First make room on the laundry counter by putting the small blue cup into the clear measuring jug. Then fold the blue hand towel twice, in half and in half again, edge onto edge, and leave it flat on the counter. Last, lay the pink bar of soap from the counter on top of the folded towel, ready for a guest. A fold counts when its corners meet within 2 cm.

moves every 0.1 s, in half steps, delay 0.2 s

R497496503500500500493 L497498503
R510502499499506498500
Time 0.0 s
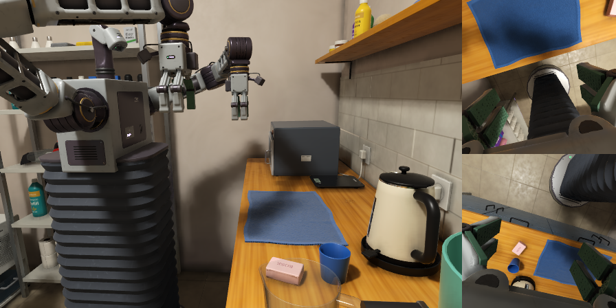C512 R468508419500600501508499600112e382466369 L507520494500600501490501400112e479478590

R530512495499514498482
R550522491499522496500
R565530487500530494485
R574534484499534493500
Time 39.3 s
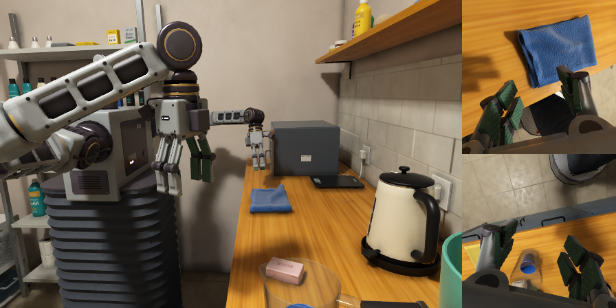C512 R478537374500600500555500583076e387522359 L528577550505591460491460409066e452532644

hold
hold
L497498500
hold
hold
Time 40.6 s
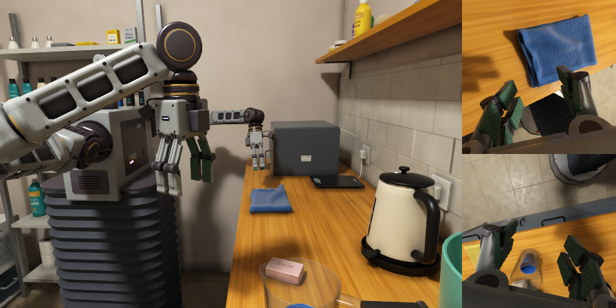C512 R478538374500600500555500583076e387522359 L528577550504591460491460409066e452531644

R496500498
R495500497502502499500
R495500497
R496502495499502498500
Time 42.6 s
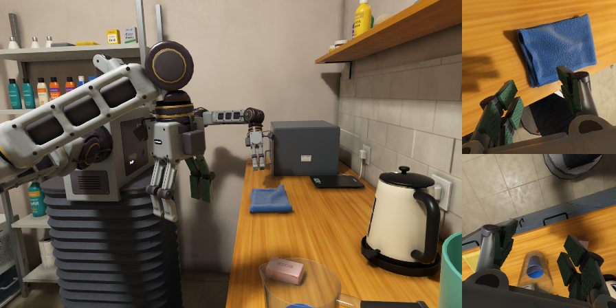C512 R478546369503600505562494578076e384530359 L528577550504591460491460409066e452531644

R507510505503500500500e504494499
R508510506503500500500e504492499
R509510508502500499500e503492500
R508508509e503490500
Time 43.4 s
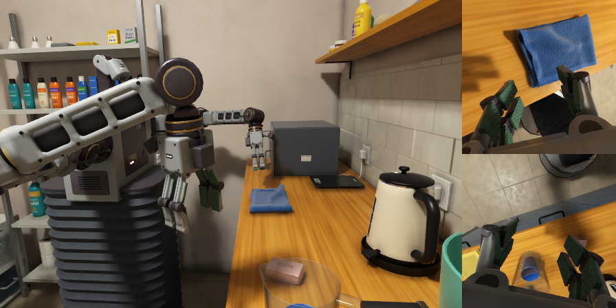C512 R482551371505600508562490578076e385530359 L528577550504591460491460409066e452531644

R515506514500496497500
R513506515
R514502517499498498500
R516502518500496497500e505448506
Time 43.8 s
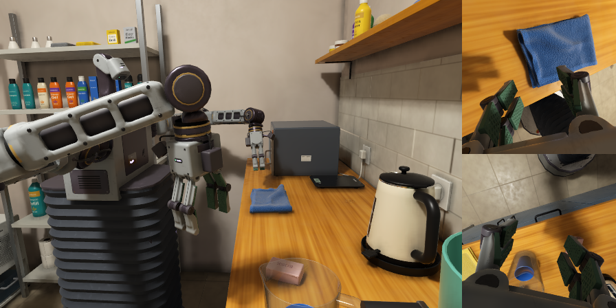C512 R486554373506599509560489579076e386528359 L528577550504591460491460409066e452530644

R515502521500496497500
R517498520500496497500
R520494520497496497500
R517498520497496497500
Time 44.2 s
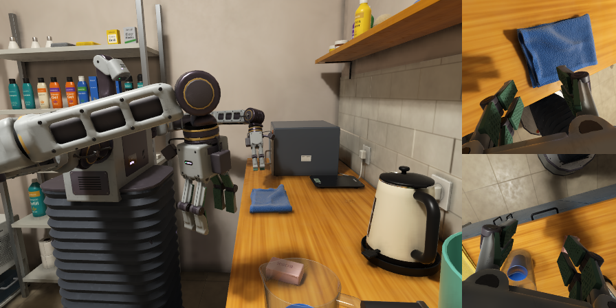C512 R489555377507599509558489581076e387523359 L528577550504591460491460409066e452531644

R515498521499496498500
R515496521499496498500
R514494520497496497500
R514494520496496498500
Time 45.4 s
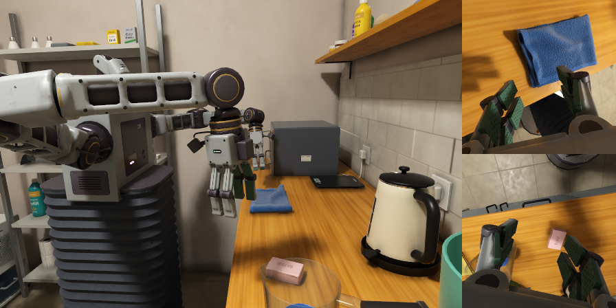C512 R501554389509600503550493586076e396502365 L528577550504591460491460409066e452531644

R509492513496498498500
R508490512496498498500
R506490510496498498500
R506490510496498498500
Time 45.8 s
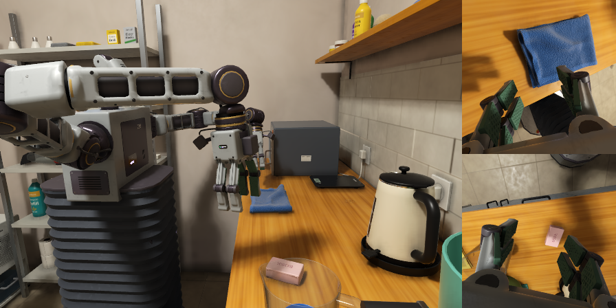C512 R503553391510600499548496587076e399498367 L528577550504591460491460409066e452531644

R505490509496498498500
R505492509496498498500
R502492509
R502492506499498498500
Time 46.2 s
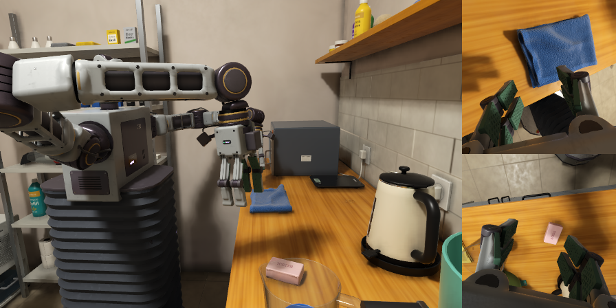C512 R505551393511599496547498588076e400495369 L528577550504591460491460409066e452531644

R502492506499498498500
R502494506497498500500
R501494504
R500494503499500498500
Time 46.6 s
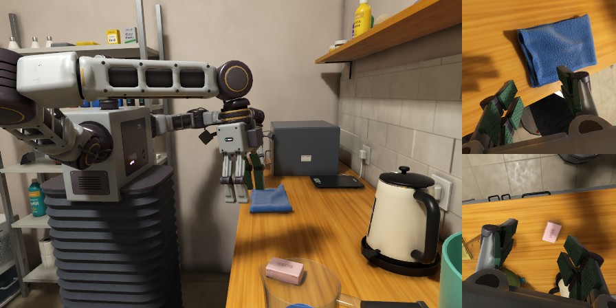C512 R506550395512599495546499589076e402493370 L528577550504591459491460409066e452531644

R498496504499500498500
hold
R498496501
hold
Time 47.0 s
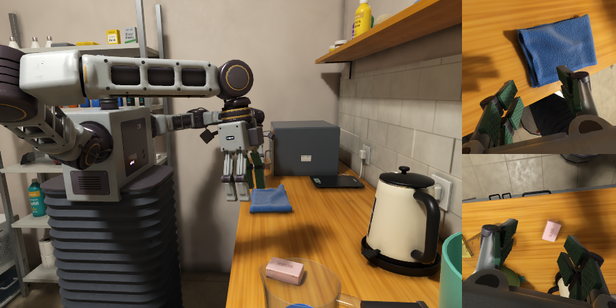C512 R507550395512599494545500589076e402492370 L528577550504591459491460409066e452531644

hold
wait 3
R495496497
R493496495
hold
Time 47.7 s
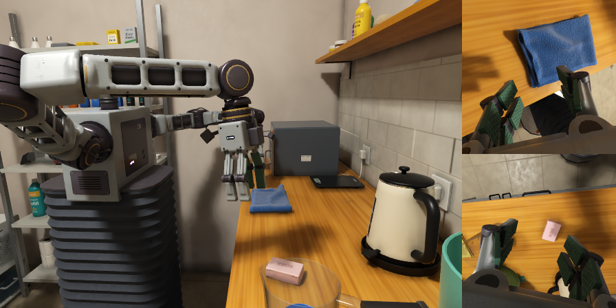C512 R507550395512599494545500589076e402492370 L528577550504591459491460409066e452531644

R497498500
hold
hold
hold
hold
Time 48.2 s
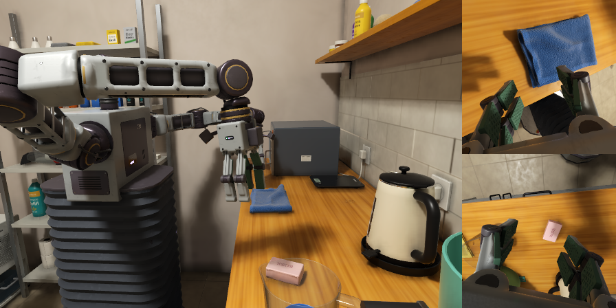C512 R507550394512599494545500589076e402492370 L528577550504591459491460409066e452531644

R496500501499500498500 L497494503503500500500
R487516498501500492500 L495480512506500500500
R476530494502500487500 L494466521507500499500
R472534492504498486500 L491460523508500501500
R476532494504498486500 L493462522508500501500
R478532495502500487500 L495466522507500502500
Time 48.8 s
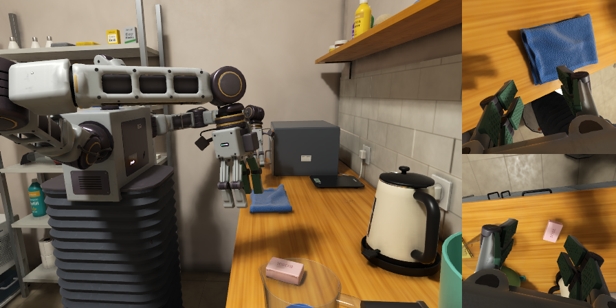C512 R504554394517598494545497589076e397498367 L528573553504593463491463408066e452530644

R478530495502500487500e466568479 L497468524507500502500
R478530495504500489500 L494466524508500501500
R480528498504500489500 L493470522508500501500
R482524497502500490500 L494478521507502502500
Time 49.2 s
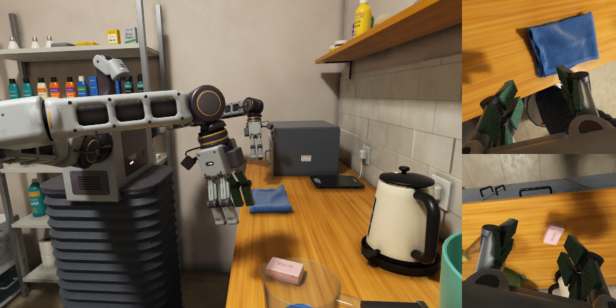C512 R500561392527596497544490589076e389513361 L527566558503595468491468406066e451527644

R483520499501498492500e492600499 L494482521507502502500
R483522499502498493500 L494482521508500501500
R483522499502500493500 L494482524507500499500
R482520497501500492500 L494480521506500500500
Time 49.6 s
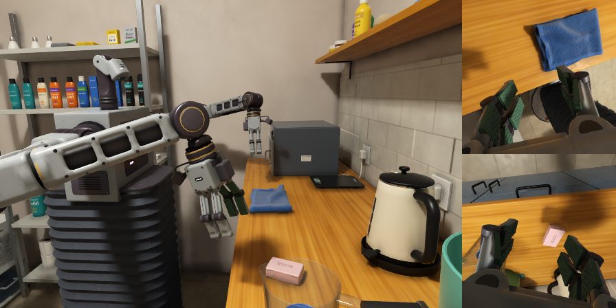C512 R497567392535594500542485589076e385539359 L526561562502596473490474404066e451526645

R482520497501500492500e478554514 L494480521507500502500
R485520497502500493500e476540512 L493480522508500501500
R493536501502500490500e476538515 L490478543516500500500
R505560503501500489500e469534513 L484474574525500502500
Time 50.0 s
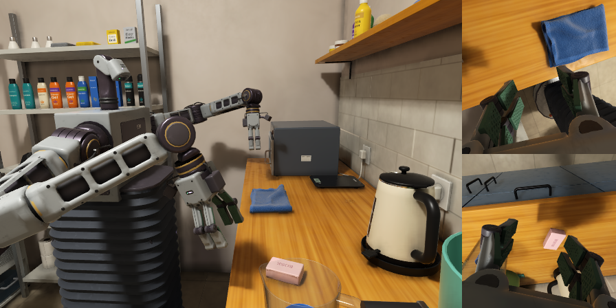C512 R493572391541591501541481589076e381557362 L525557567502598479491479403066e450524645

R511552506499500493500e485510505 L486476567522500505500
R514522507499500498500 L492488536513500502500
R515502505498500501500 L496496514506500500500
R515500505498500504500 L497496508503500500500
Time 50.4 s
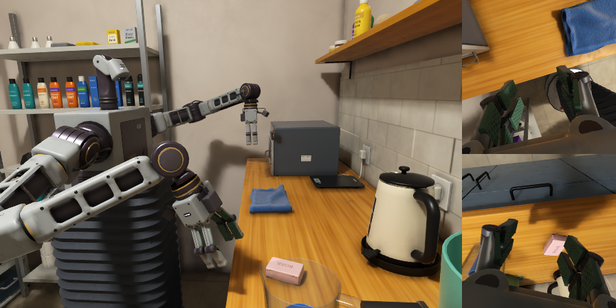C512 R494582391547588502539477589076e375564365 L523553578501600492491492401066e448522646

R514498507498500504500 L495496507503500500500
R511498506498500504500 L495496510503500500500
R511498506 L495496510503500500500
R514498507500500503500 L497494508503500500500
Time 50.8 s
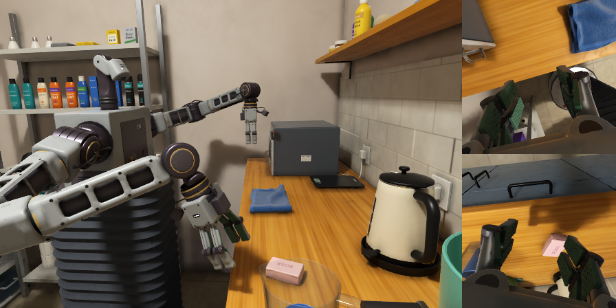C512 R498583392544590501540479589076e379557362 L523552581501600496491496401066e447522647

R512498505498500504500 L497496508503500500500
R511498504e519412489 L497496508503500500500
R512498505498500501500 L495496510503500500500
R511498504500500503500 L495494510503500500500
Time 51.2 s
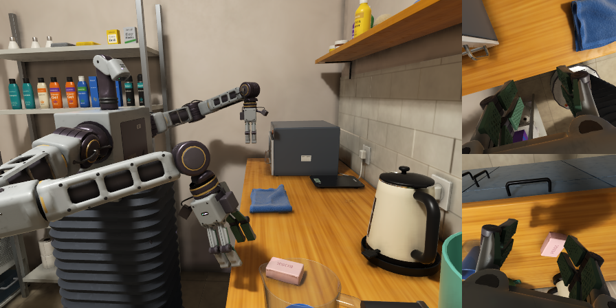C512 R501584394541591500541482589076e383546360 L522552582501600498491498400066e447522647

R511496501498500504500
R517498504497500505500e544372518
R522498507497500505500e551390522 L498498501
R523498512500500506500
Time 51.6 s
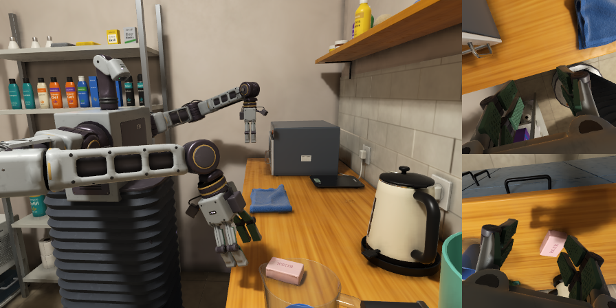C512 R504584394539592499542484590076e388524359 L522551584500600500491500400066e447522647

R522500510500500506500
R522500507497500505500
R521498506497500505500
R529498509498500507500
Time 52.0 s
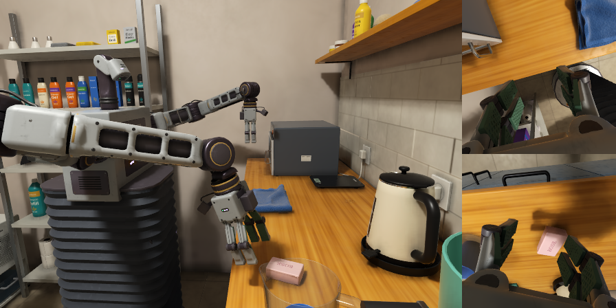C512 R510585396534594497543487590076e398506363 L522552584500600500491500400066e447522647

R544502515496500511500
R559504520495500515500
R561504522495500515500
R553502518495500512500
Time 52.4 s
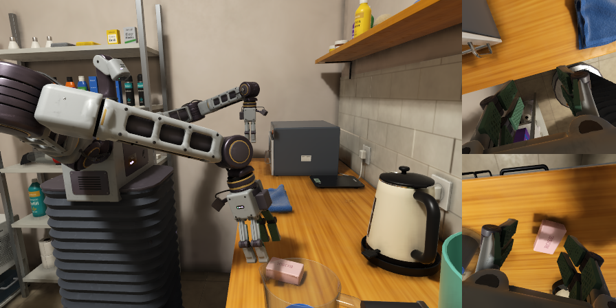C512 R517586398528596494543493590076e411498370 L522551584500600500491500400066e447522647

R530500511495500507500
hold
hold
hold
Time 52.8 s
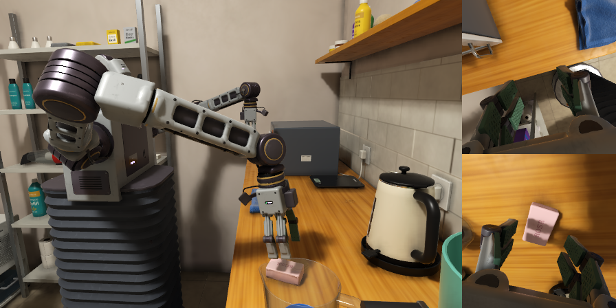C512 R529588402518598490544501590076e428493380 L522552584500600500491500400066e447522647

hold
hold
R500498500
R503498503 L500498500
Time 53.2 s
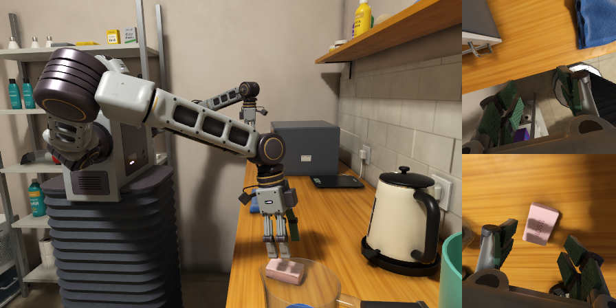C512 R529587402519598490544500590076e427493380 L522551584500600500491500400066e446522647

L499498498
hold
L497498500
hold
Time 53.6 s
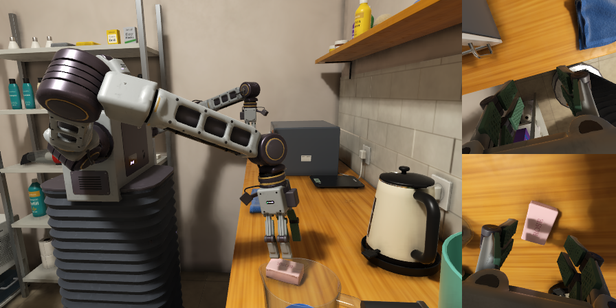C512 R530588402519598490544501590076e428493380 L522552584500600500491500400066e447522647

hold
R499502498495500491500
R499506498489500478500
R497508497485500471500
R497508497485500468500
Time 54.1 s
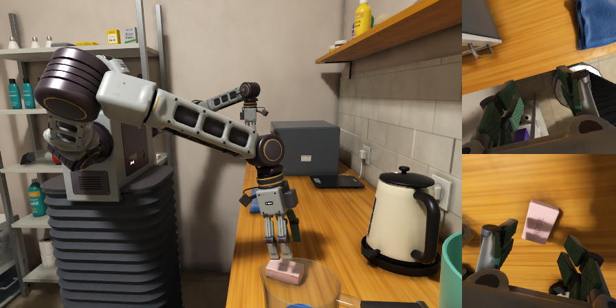C512 R530588402523596488544501590076e428493380 L522552584500600500491500400066e447522647

R499508498485500468500
R499508498485500471500
R499508498485500471500
R497508497487500472500e508500506
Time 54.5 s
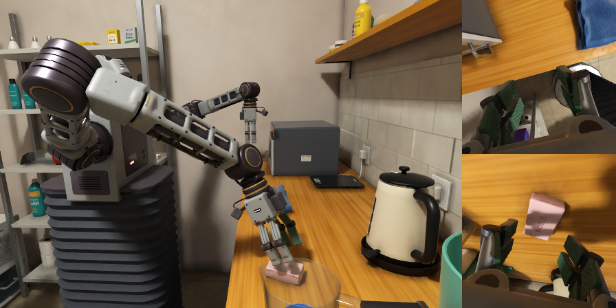C512 R530591402545587478544500590076e423489380 L522552584500600500491500400066e447522647

R497512497488500474500
R499520498488500476500
R499528498491500484500
R500526500496500493470
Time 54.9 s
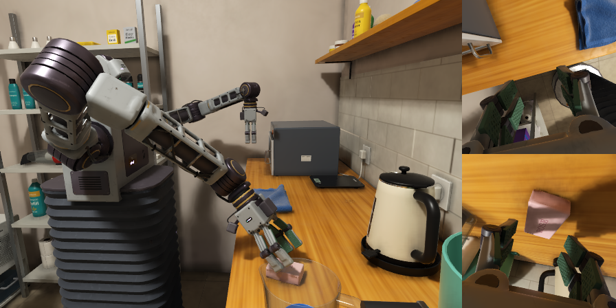C512 R529594401561573470544500590076e423489380 L522552584500600500491500400066e447522647

R497516500
R497506500
hold
R497498500
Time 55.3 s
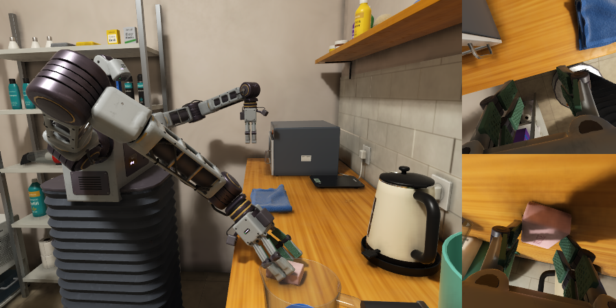C512 R530599401564569468544501590054e426494379 L522552584500600500491500400066e447522647

hold
hold
R498478504500498500500 L499492498
R499456511500496500500 L497486500
R500436521500494500500 L497482500e508490493
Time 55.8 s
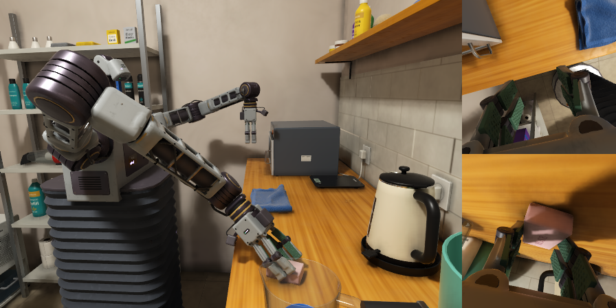C512 R529599401564569468544501590053e426494378 L522552584500600500491500400066e447522647

R498426531501490502500 L496482501e508490493
R499430551501484502500 L497484500e506492495
R500440571500476503500e489492502 L497486500
R502450588498472501500e497500500 L498484501
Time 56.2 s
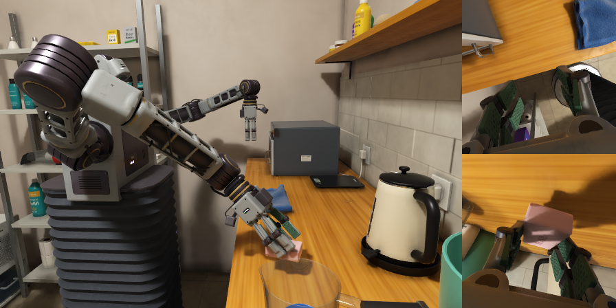C512 R530586407566570473538500592053e421488380 L522549584500600500491500400066e447520647

R503460595500468500500e508492509 L499484498
R504464602500466500500e514502504 L499482498
R502466604501464502500e516502507 L497484500
R501468602503464500500e521504509 L497484500
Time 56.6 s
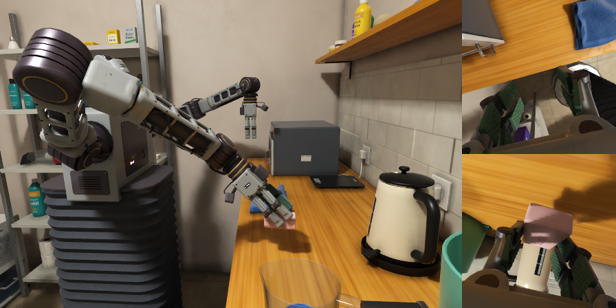C512 R531576426570571487517501599053e419485381 L522546584500600500491500400066e447519646

R502466604502464499500e525506510 L497484500
R502470604500464500500e530512511
R502472604500464500500e536512514
R502474604502464499500e538502523
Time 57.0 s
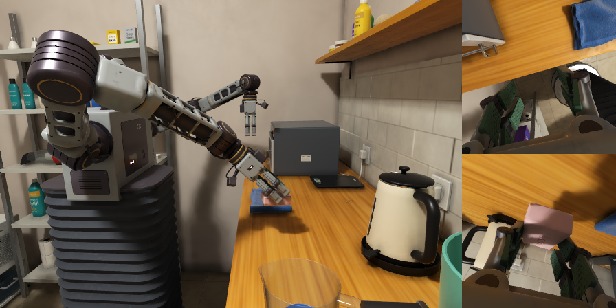C512 R531570449570571506490501600053e423485382 L522543584500600500491500400066e448518646

R501474605502464499500e541508523
R501476605500464500500e545510528
R501480605500464500500e547500539
R503482605502464499500e548494546
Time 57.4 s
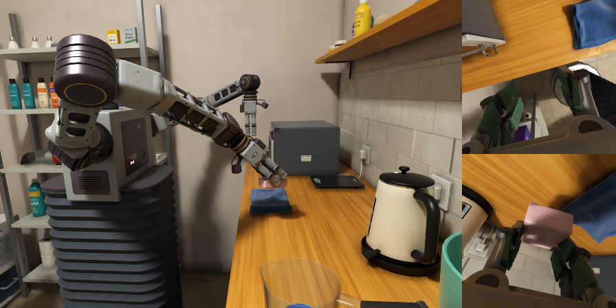C512 R532564473566571525464501593053e430487386 L522543584500600500491500400066e448518645

R502484604502464499500e548500546
R501486597502466499500e547512539
R498488586502470499500e549538524
R499490572502474499500e549560508
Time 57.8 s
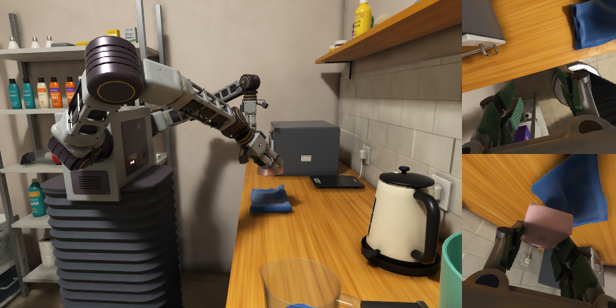C512 R533561496557571541441501581053e440486395 L522543584500600500491500400066e448518645

R500492552502480499500e544566502
R499494530503488500500e528548499
R498496510e513522500
R497496500502500499500
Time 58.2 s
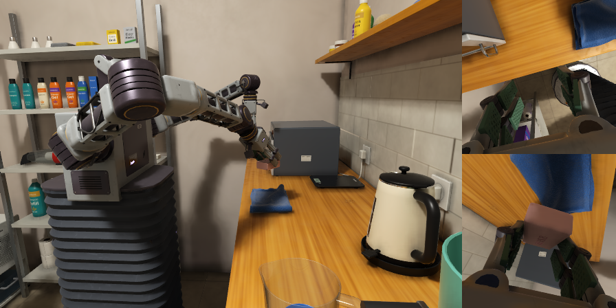C512 R533560511550570551428501569053e449495398 L522543584500600500491500400066e448518646

hold
hold
hold
L497496497
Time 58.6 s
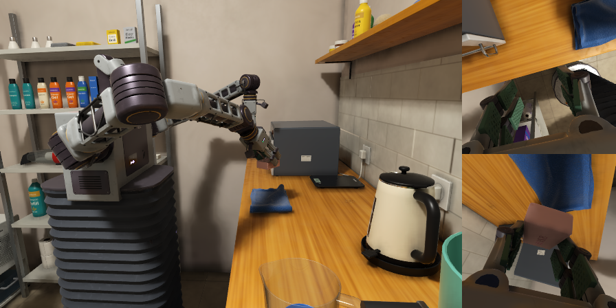C512 R533559511549570552427500569053e450498398 L522543584500600500491500400066e448518646

R495498497 L495494497
L495494497
hold
hold
hold
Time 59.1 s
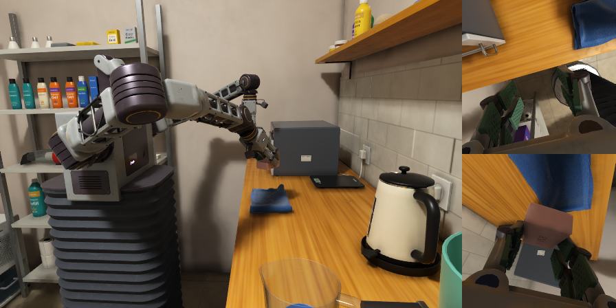C512 R533560511549570552427500569053e450498398 L522543584500600500491500400066e448518646

hold
R497500497
R497504497e504514502 L497494497e508504493
R496510498e504522502 Le509510492
R496516498e503526503 Le509514492
R499520498e503528503 Le509516492
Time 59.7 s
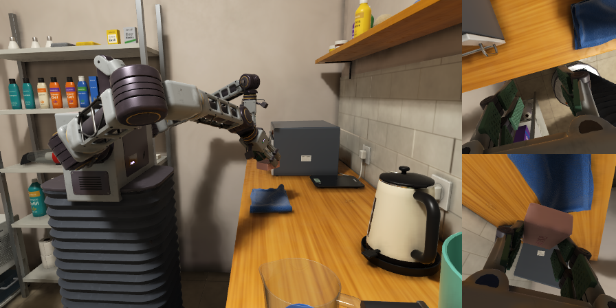C512 R533561511549570552427500569053e450498398 L522543584500600500491500400066e448518645

R499524498e504532502 Le511518491
R496528498e504536502 Le511520488
R496530498e501538502 Le511522488
R497534497e503542503 Le512526487
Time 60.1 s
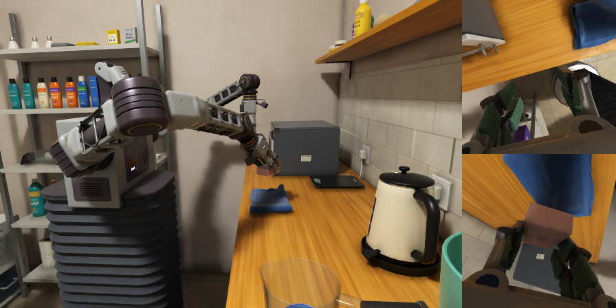C512 R533567511549570552427500569053e450504398 L522543584500600500491500400066e449522644

R499534498e504542502 Le512524487
R496536498e504542502 Le512522487
R496536498e504542502 Le508516488
R497536497e503540503 Le502508487
